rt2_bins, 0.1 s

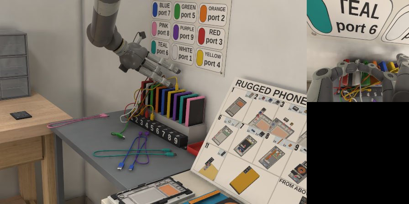R 835 -92 188, 72 -35 -60, -37 -92 10, 0, tips 0 -14 156, 30 112 167, 0 9 158, -30 116 164. Base. Camera -263 -810 473, 80 53 -29, 56 -83 4

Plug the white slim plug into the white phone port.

0 128 128 128 128 128 128 255 128 128 128 128 128 128 128 128 128 128 126 130 128 128 128
